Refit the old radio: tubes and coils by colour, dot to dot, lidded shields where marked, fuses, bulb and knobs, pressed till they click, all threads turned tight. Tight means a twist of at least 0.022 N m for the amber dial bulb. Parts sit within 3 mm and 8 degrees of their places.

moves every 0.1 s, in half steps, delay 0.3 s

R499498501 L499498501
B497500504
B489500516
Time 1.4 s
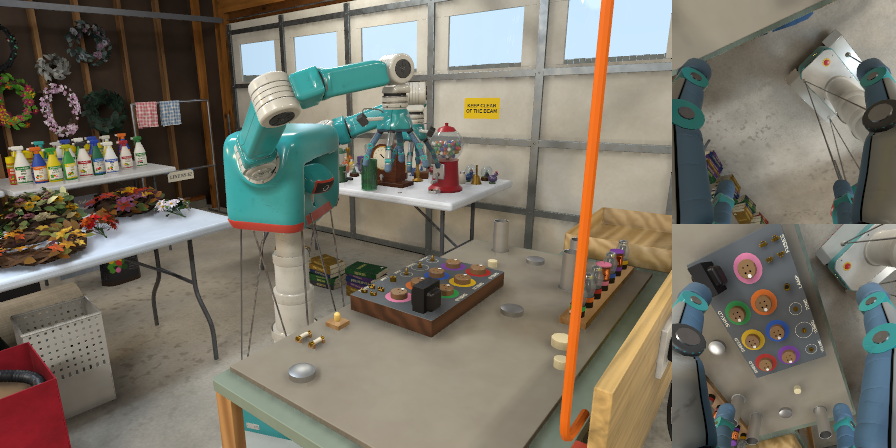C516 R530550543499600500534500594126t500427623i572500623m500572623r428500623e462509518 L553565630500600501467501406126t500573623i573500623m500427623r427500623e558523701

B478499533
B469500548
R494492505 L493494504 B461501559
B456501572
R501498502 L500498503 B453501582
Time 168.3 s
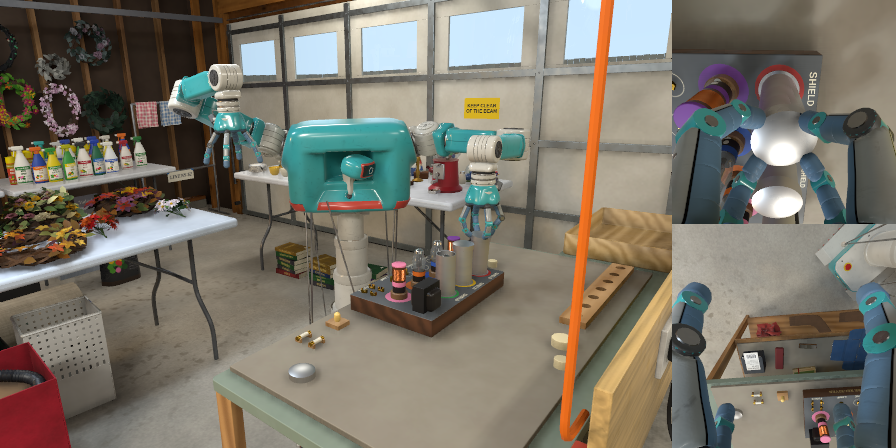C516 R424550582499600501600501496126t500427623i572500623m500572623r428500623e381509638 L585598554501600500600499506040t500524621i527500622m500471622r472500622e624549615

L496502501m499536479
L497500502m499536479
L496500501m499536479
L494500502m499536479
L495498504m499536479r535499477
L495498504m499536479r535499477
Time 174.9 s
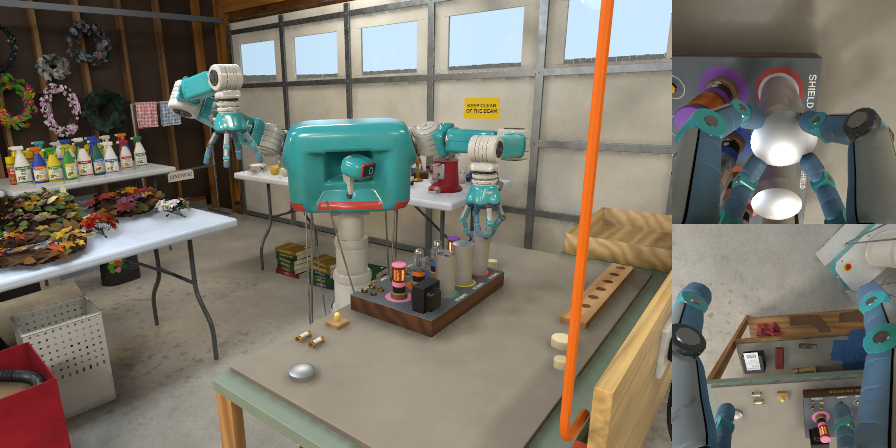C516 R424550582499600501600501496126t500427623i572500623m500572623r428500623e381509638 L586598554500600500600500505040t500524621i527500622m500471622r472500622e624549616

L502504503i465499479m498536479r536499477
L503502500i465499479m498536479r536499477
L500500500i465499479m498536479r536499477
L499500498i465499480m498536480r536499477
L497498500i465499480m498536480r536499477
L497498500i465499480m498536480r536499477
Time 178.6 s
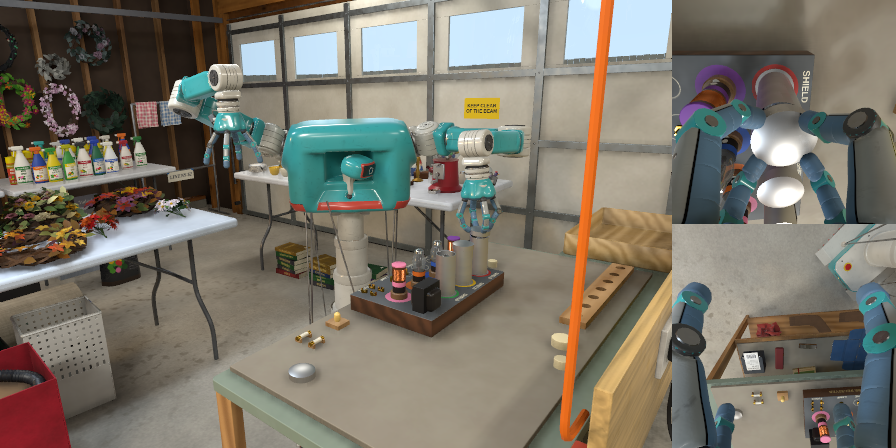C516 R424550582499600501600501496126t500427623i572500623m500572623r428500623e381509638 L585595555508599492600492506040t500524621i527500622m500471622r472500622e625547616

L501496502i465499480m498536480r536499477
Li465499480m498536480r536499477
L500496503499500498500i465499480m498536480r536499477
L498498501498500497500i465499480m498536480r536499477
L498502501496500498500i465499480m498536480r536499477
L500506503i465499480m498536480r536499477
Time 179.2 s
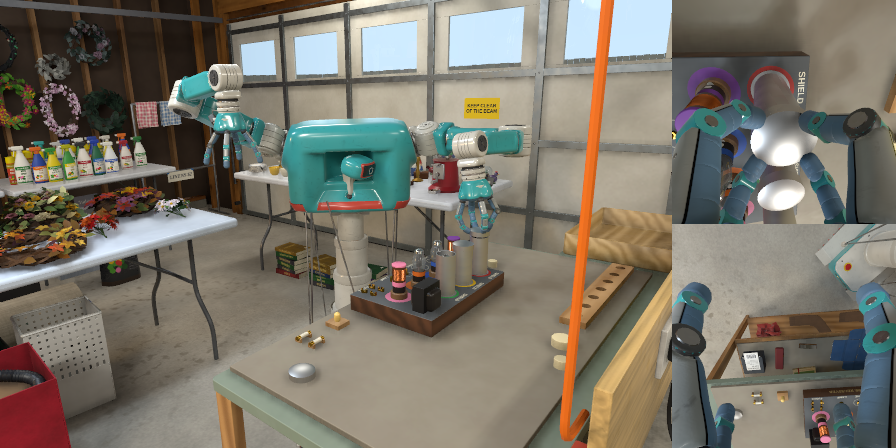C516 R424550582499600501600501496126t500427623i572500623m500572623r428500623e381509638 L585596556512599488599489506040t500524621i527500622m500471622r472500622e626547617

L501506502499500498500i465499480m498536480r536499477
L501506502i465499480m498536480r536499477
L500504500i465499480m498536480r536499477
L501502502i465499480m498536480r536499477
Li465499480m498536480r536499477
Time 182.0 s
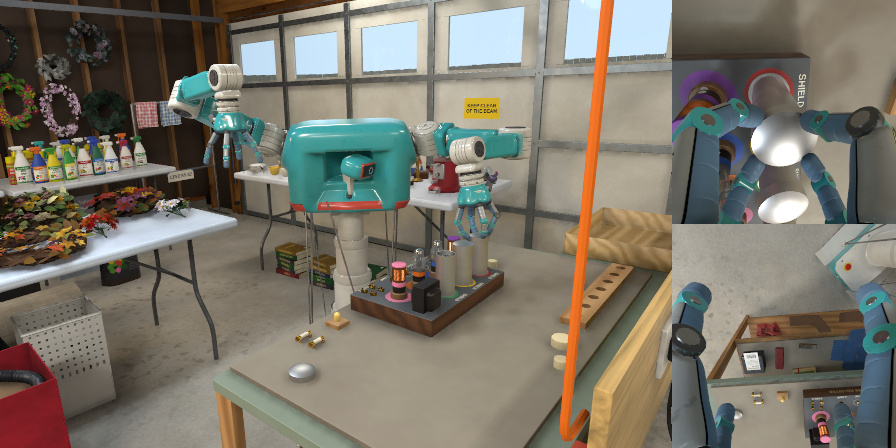C516 R424550582499600501600501496126t500427623i572500623m500572623r428500623e381509638 L585599556514598486599487506044t500526621i529500622m500468623r471500622e626549617

L500448503t500505501m500498500r497500501
L501450502r498500500
L500468503i501500500
hold
hold
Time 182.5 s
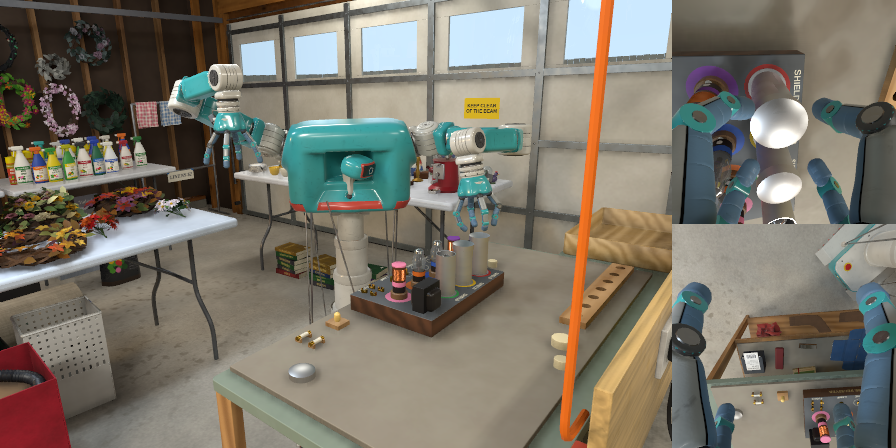C516 R424550582499600501600501496126t500427623i572500623m500572623r428500623e381509638 L585592556514598486599487506062t500537623i538500623m500462623r462500623e626546617

hold
B500500502
B502500509
B504500520
L503498500 B506501531
L504498502 B508502540
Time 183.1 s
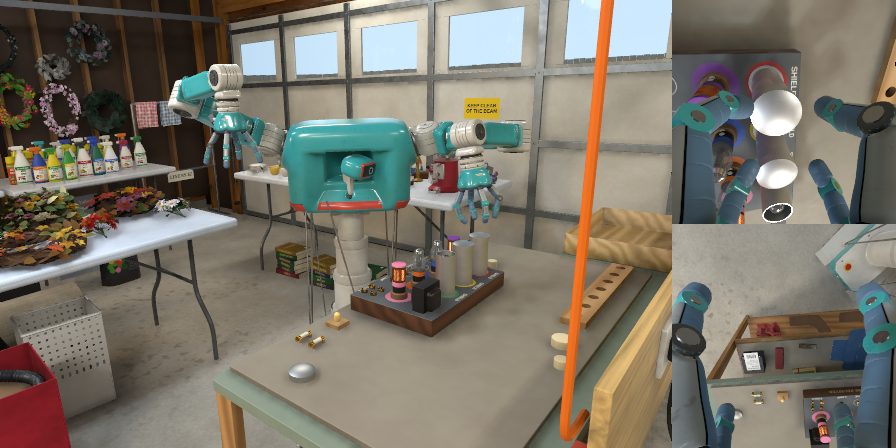C516 R424550582499600501600501496126t500427623i572500623m500572623r428500623e381509638 L585589556514598486599487506063t500538623i538500623m500462623r461500623e626544617

R503498501 B510503547
B512505554
L503498501 B514506559
B516508559
R502496499 B517511558
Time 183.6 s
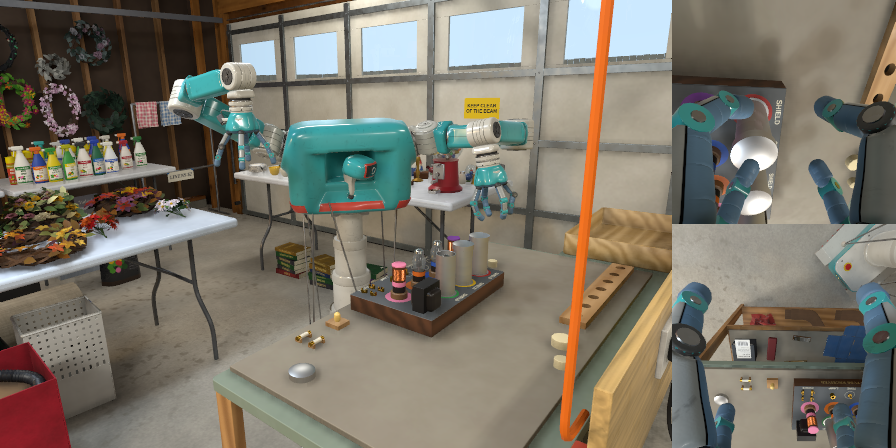C516 R436550569499600501600501508126t500427623i572500623m500572623r428500623e387509620 L599588563516598488597487518063t500538623i538500623m500462623r461500623e632544629

B517513558
B517516558
B517518559
B516521558
B515523556
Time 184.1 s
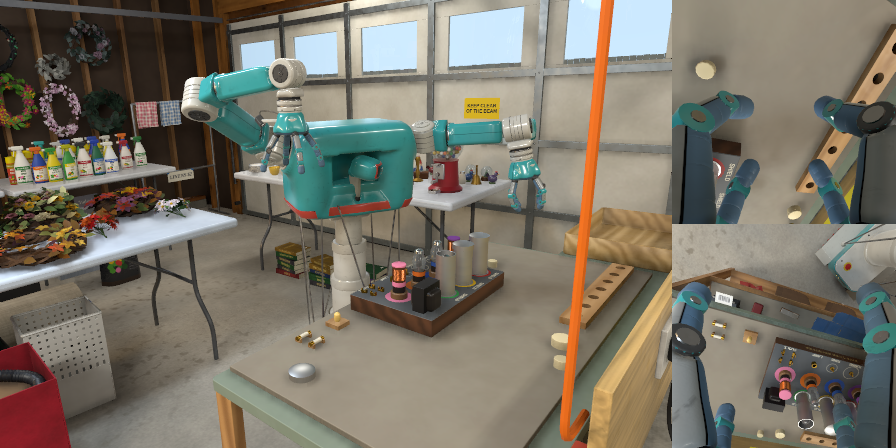C516 R468550547499600500594501533126t500427623i572500623m500572623r428500623e409509580 L626588583518598492589487543063t500538623i538500623m500462623r461500623e642544658

B515526552
B514528548
B512531544
B510533537
R498498502 B508535528
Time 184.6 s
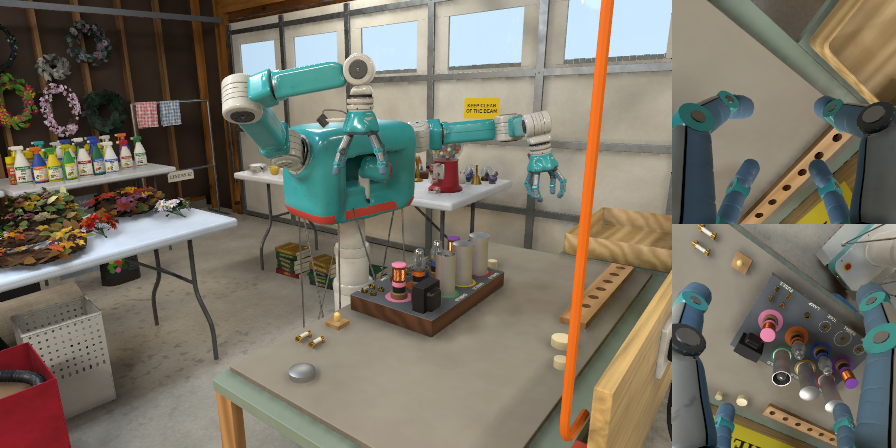C516 R513550531499600500579501561126t500427623i572500623m500572623r428500623e443509546 L652588615520598498572487568063t500538623i538500623m500462623r461500623e644544687

B506537519
B504539511
L498496499 B502540501
R493496502 L496496499 B501541494
hold
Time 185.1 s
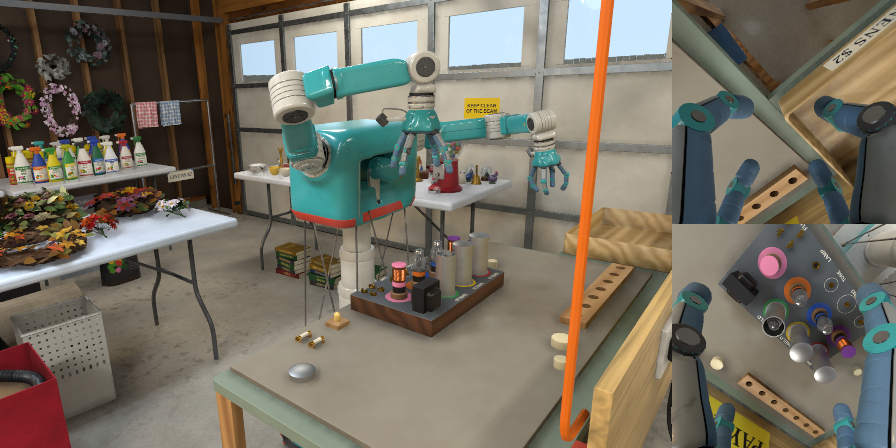C516 R544550527499600500565501576126t500427623i572500623m500572623r428500623e473509528 L663589638520598502556487582063t500538623i538500623m500462623r461500623e640544708

hold
hold
hold
hold
hold
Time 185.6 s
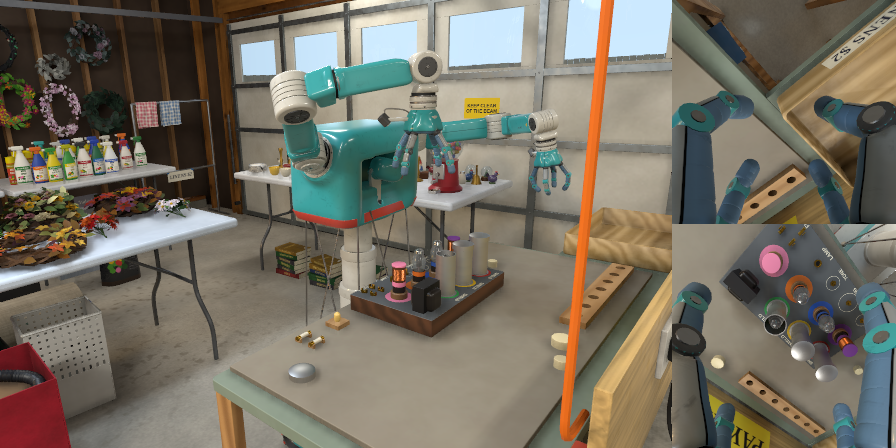C516 R543550526499600500566501575126t500427623i572500623m500572623r428500623e471509528 L663589635520598502557487581063t500538623i538500623m500462623r461500623e642544706

hold
hold
hold
hold
B500500500 E495501
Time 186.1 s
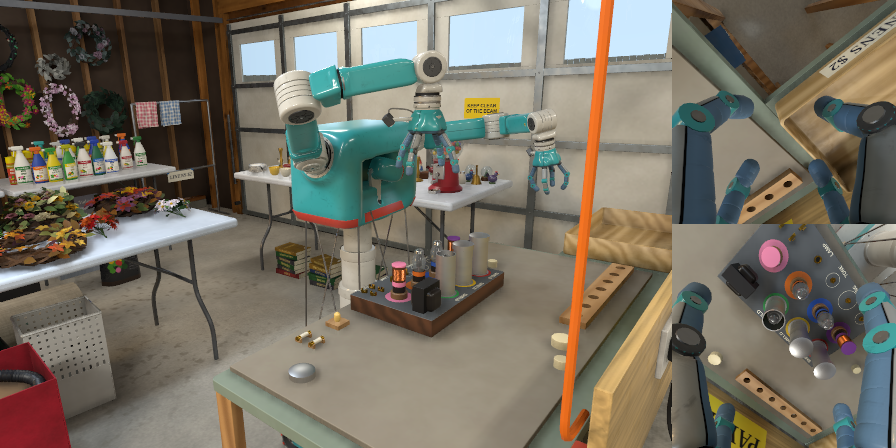C516 R545550527499600500564501577126t500427623i572500623m500572623r428500623e474509527 L664589639520598503555487582063t500538623i538500623m500462623r461500623e640544708

E478502
E451504
R496496501 E419507
R496498497 L499498496 E389509
E364511
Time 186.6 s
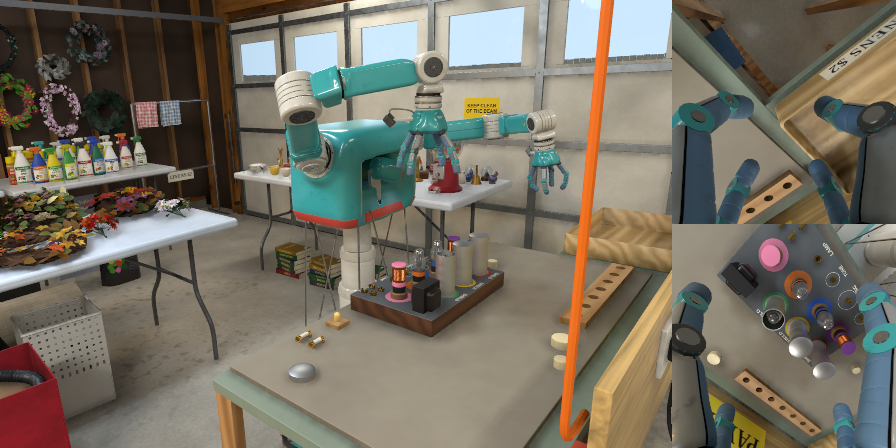C516 R546550527499600500564501577126t500427623i572500623m500572623r428500623e474509527 L664589640520598503555487583063t500538623i538500623m500462623r461500623e640544709

E348513
R499496504 L499496504 E340514
R503498501 L501498504 E341513
E351512
E369511
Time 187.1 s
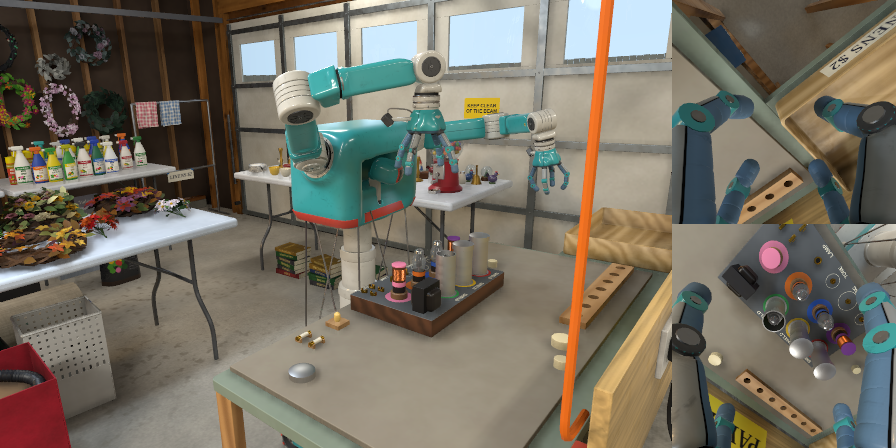C516 R545550527499600500564501577126t500427623i572500623m500572623r428500623e473509527 L663589638520598503555487582063t500538623i538500623m500462623r461500623e640544708

E395509
E427506
hold
hold
hold
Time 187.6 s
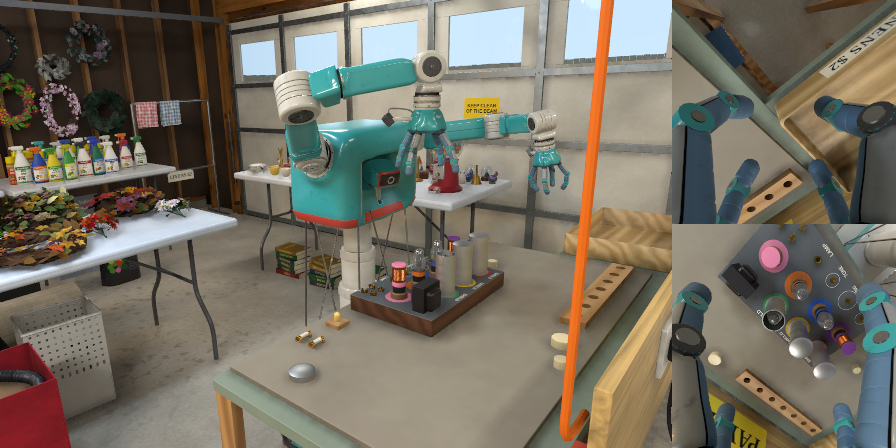C516 R545550527499600500564501577126t500427623i572500623m500572623r428500623e474509527 L664589639520598503555487582063t500538623i538500623m500462623r461500623e640544708

hold
hold
hold
hold
R487508489500498500500t500507500i494500500m500494500r506500500
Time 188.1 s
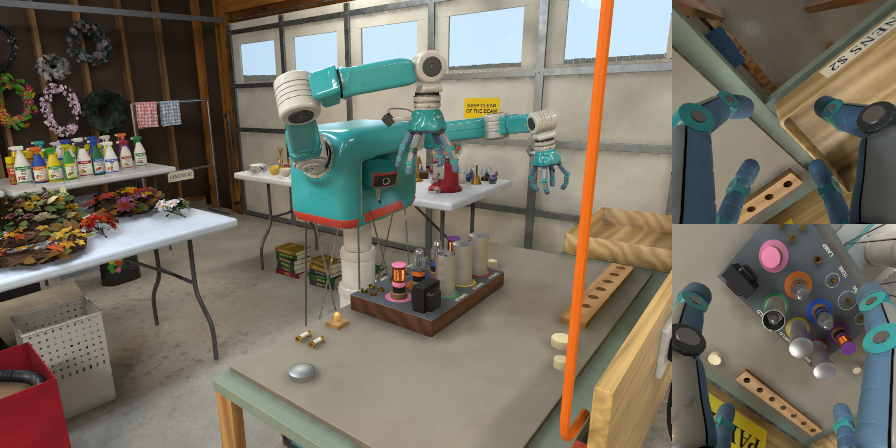C516 R545550527499600500564501577126t500427623i572500623m500572623r428500623e474509527 L664589639520598503555487582063t500538623i538500623m500462623r461500623e640544708

R472524476500494500500t500512500i488500500m500488500r512500500
R451544456500492500500t500511500i489500500m500489500r511500500
R437558443500488500500t500509499i490500499m500490499r510500499
R426568433500486500500t500506500i490500500m500490500r510500500
R421574427501486498500t500505500i489500500m500489500r511500500
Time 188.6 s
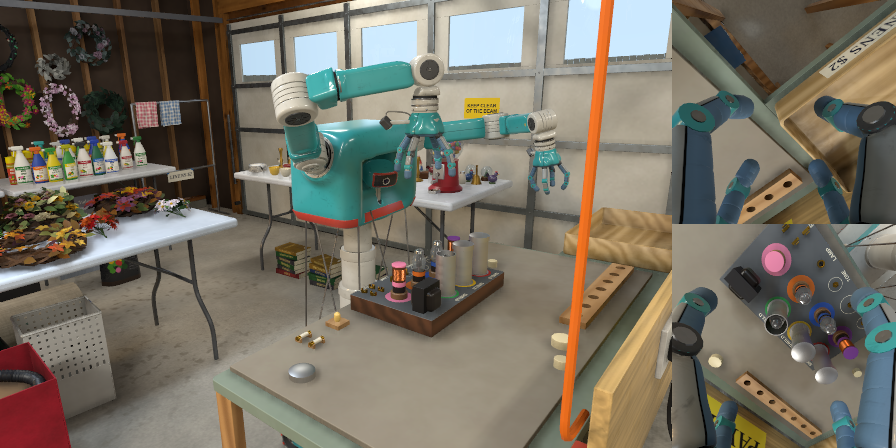C516 R543553524499600500563501578118t500434624i566500624m500566624r434500624e471510526 L664589639520598503555487582063t500538623i538500623m500462623r461500623e640544708

R421574427500484500500t500505500i488500500m500488500r512500500
R419574426498484499500t500506500i489500500m500489500r511500500
R422574425498484499500t500508500i496500500m500496500r504500500
R420574425500484500500t500508500i496500500m500496500r504500500
R422576425500484500500t500501500i499500500m500499500r501500500
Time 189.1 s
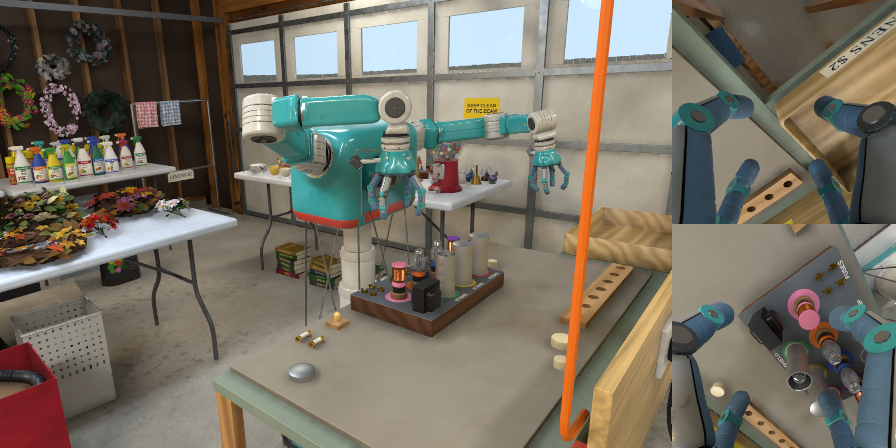C516 R523571506499600501552500585090t500446623i549500623m500549623r451500623e454520525 L664589639520598503555487582063t500538623i538500623m500462623r461500623e640544708

R422576425498486499500t500507500i482500497m500482497r518500497
R419574426498486499500t500503500i499500500m500499500r501500500e484514503
R419574426498484499500t500512498i486500497m500486497r514500497
R422572425498484499500t500501500i507500501m500507501r493500501
R423574428500484500500
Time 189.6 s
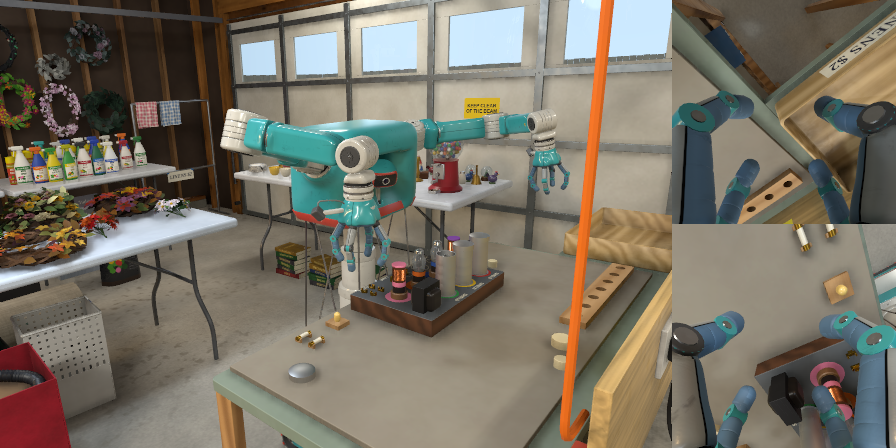C516 R502593486499600500540500592072t500454623i540500623m500540623r460500623e443527527 L664589639520598503555487582063t500538623i538500623m500462623r461500623e640544708

R425572428500484500500
R431564435498486499500
R449548451498490499500
R466530470498492499500
R482512485
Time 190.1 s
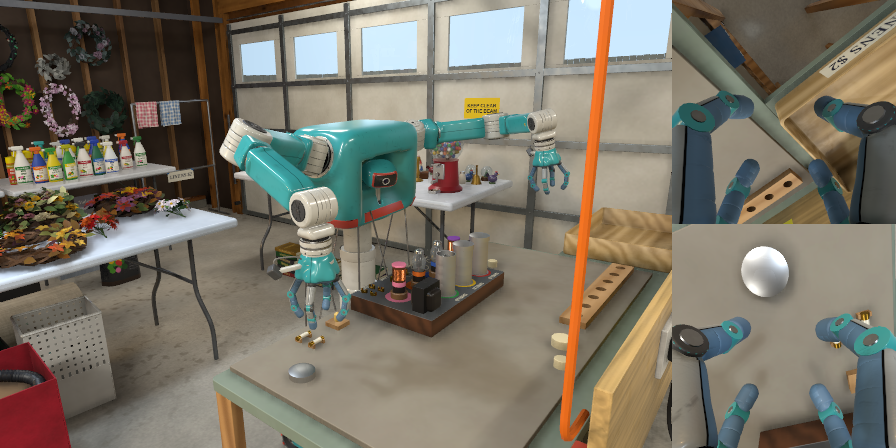C516 R481613466500600501526499597069t500458623i541500623m500541623r459500623e445534524 L664589639520598503555487582063t500538623i538500623m500462623r461500623e640544708

R493502496
hold
hold
hold
hold
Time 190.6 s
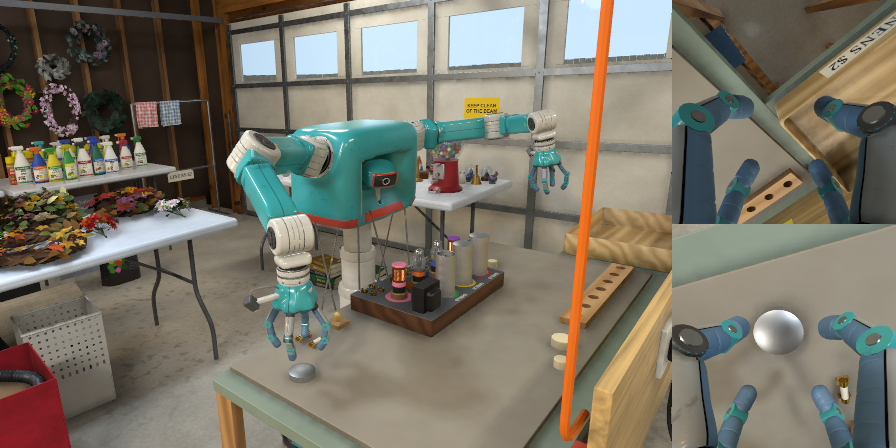C516 R473621459500600500520500598070t500458623i542500623m500542623r458500623e448540522 L664589639520598503555487582063t500538623i538500623m500462623r461500623e640544708

R499494502
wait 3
R499508497t500505500i495500500m500495500r505500500
R500522494
R502542494t500505500i495500500m500495500r505500500
R501554496t500506500i495500500m500495500r505500500
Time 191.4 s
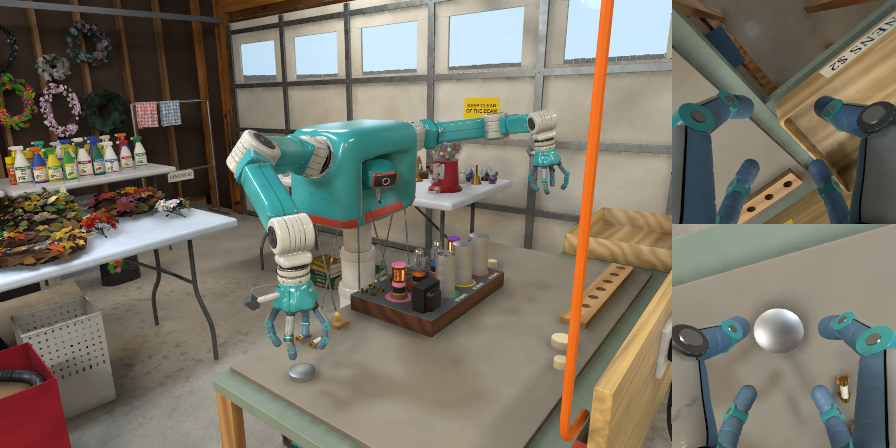C516 R473621459500600500520500598070t500458623i542500623m500542623r458500623e448539522 L664589639520598503555487582063t500538623i538500623m500462623r461500623e640544708

R499548497t500505500i495500500m500495500r505500500
R498534499t500506500i494500500m500494500r506500500
R499516502t500506500i494500500m500494500r506500500
Rt500506500i494500500m500494500r506500500
Rt500500499i497500500m500499500r501500500
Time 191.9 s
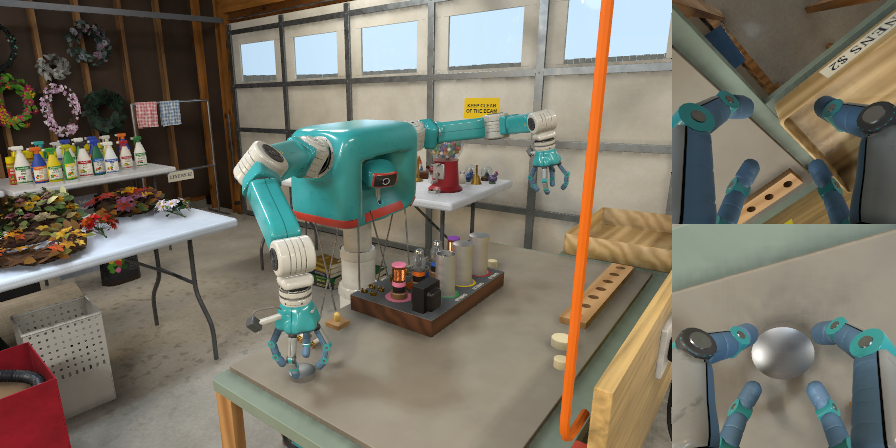C516 R473632457500600500520500598055t500466623i535500623m500535623r465500623e452546520 L664589639520598503555487582063t500538623i538500623m500462623r461500623e640544708

Rt500511495i484500494m500483494r516500494
Rt500522490i470500485m500469485r531500485
Rt500529485i461500476m500460476r540500476
R499494502i463500478r539500477
R504482506500496500500t500527487
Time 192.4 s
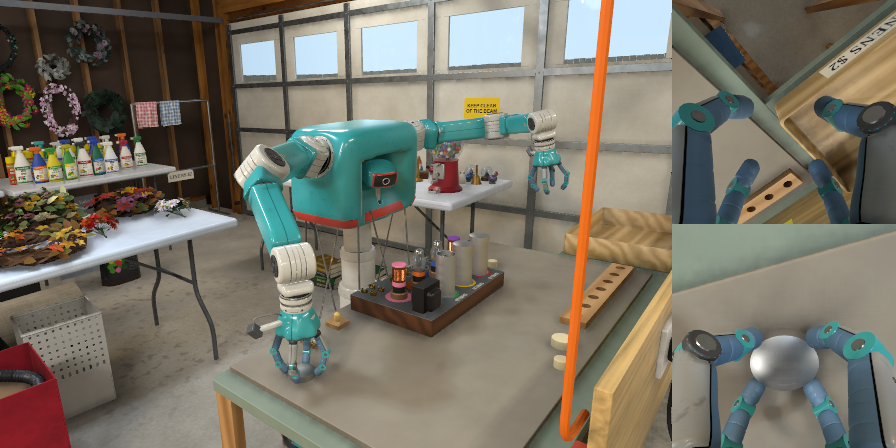C516 R473634457500600500520500598048t500470623i530500624m500531624r469500623e453548519 L664589639520598503555487582063t500538623i538500623m500462623r461500623e640544708

R513464513500490500500t500526487
R536448531500474500500
R561442552500458500500e482450511
R578442564500446500500e485452512
R588444572500440500500e492460510
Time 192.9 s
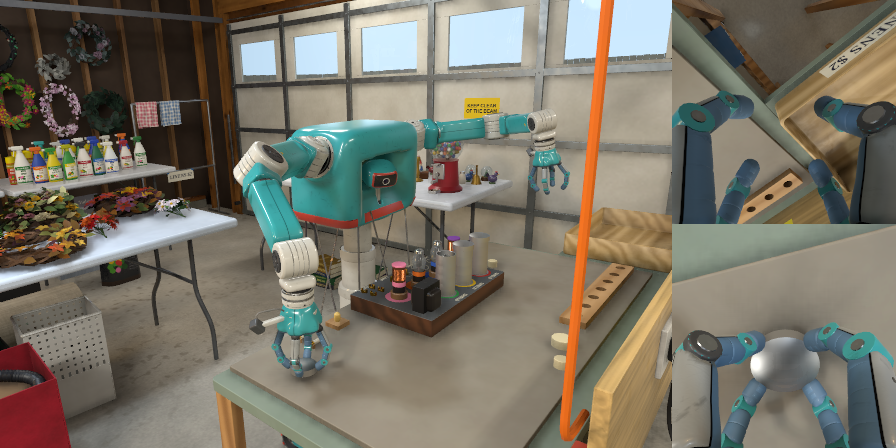C516 R474631459500600500517500599045t500472622i529500622m500531623r470500623e452545520 L664589639520598503555487582063t500538623i538500623m500462623r461500623e640544708

R591448575500438500500
R590450577500436500500
R592452577500436500500
R594456578500436500500
R594456578500436500500
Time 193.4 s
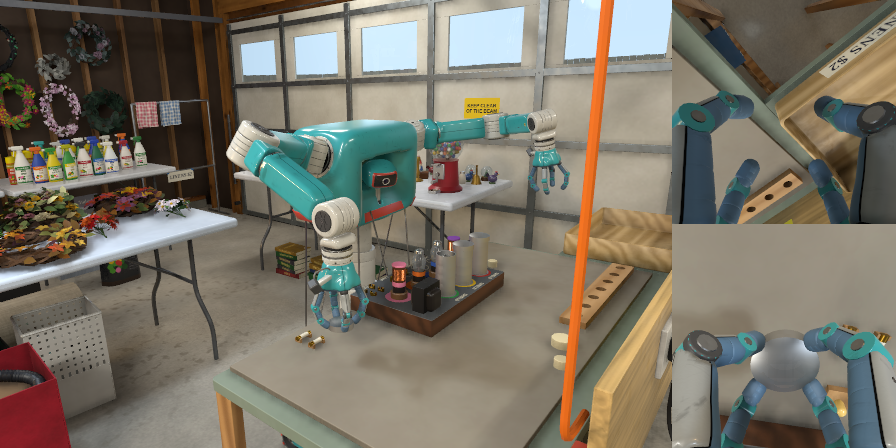C516 R495616475500600500468500595045t500472622i529500622m500531623r470500623e448534523 L664589639520598503555487582063t500538623i538500623m500462623r461500623e640544708

R594456578500434500500
R592458577500434500500
R592458577500434500500e564482492
R594458578500436500500
R594460578500436500500i463501478r538501477
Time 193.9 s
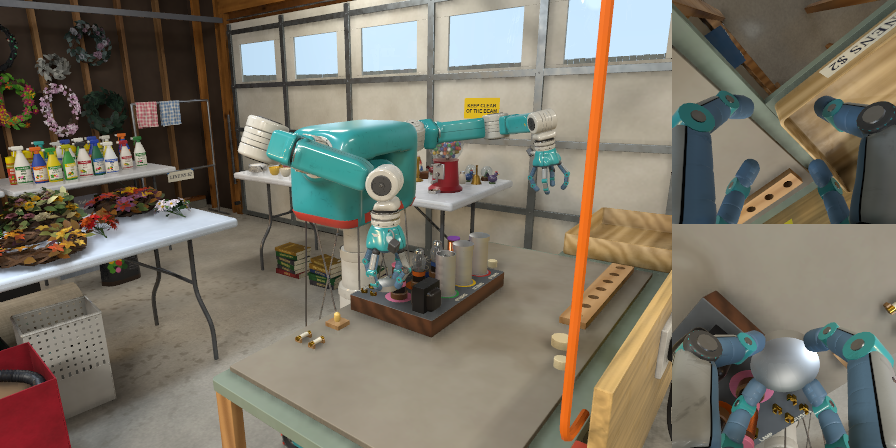C516 R521605496500600500420500560045t500472622i529500622m500531623r470500623e456530521 L664589639520598503555487582063t500538623i538500623m500462623r461500623e640544708

R589466574502438501500i463501478r538501477
R581472565501444498500i463501478m499460476r538501477
R559486549501458498500i463501478m499460476r538501477
R538496532500474500500i463501478m499460476r538501477
R516500516500488500500i463502478m499460476r538502477
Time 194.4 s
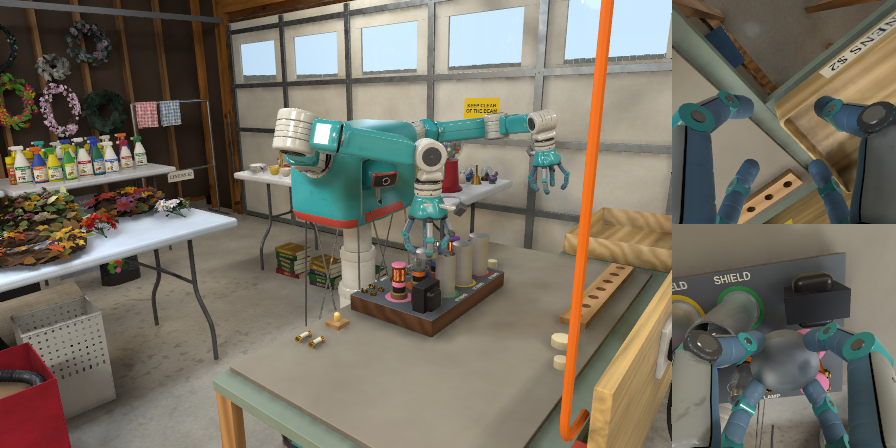C516 R546595516500600500400500504045t500472622i529500622m500531623r470500623e475527520 L664589639520598503555487582063t500538623i538500623m500462623r461500623e640544708

Ri463502478m499460476r538502477
Ri463502478m499460476r538502477
Ri463502478m499460476r538502477
Ri463502478m499460476r538502477
Ri463502478m499460476r538502477
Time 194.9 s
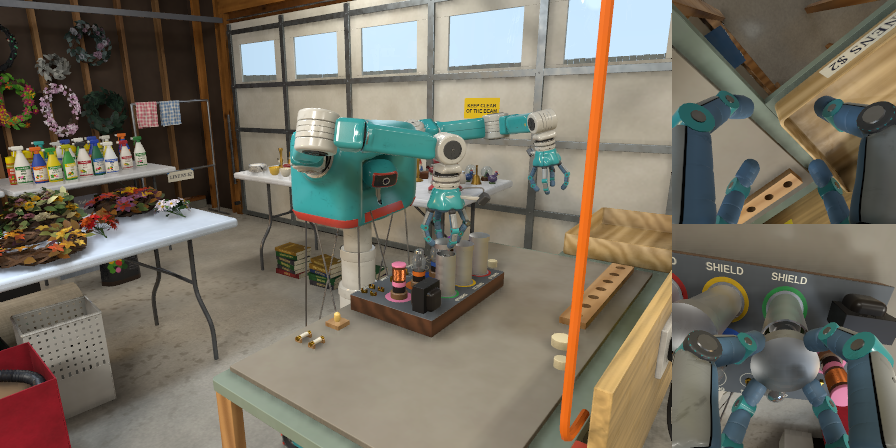C516 R556594524500600500402500481045t500472622i529500622m500531623r470500623e484527520 L664589639520598503555487582063t500538623i538500623m500462623r461500623e640544708

Ri463502478m499460476r538502477
Ri463502478m499460476r538502477
Ri463502479m499460476r538502478
Ri463502479m499460476r538502478
Ri463502479m499460476r538502478
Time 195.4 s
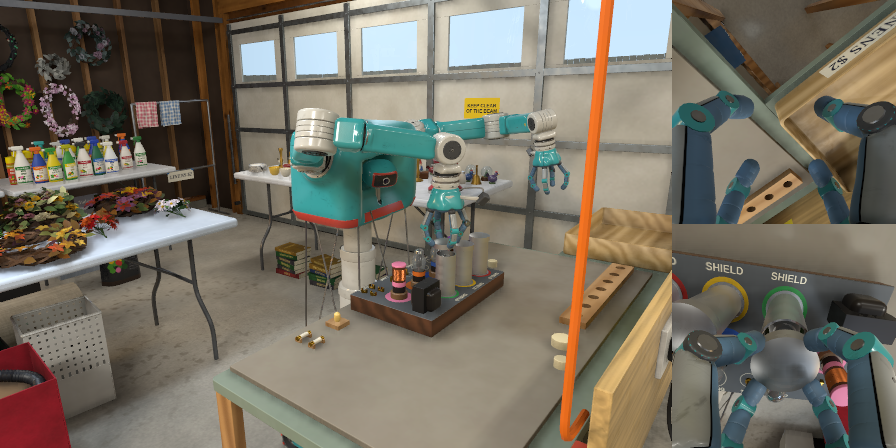C516 R556594524500600500402500481045t500472622i529500622m500531623r470500623e484527520 L664589639520598503555487582063t500538623i538500623m500462623r461500623e640544708

Ri464502479m499460476r538502478
R500500500i464502479m499460476r538502478
R505506497i464503479m499460476r538502478
R505510497i464503479m499460476r538503478
R503510499i464503479m499460476r538503478
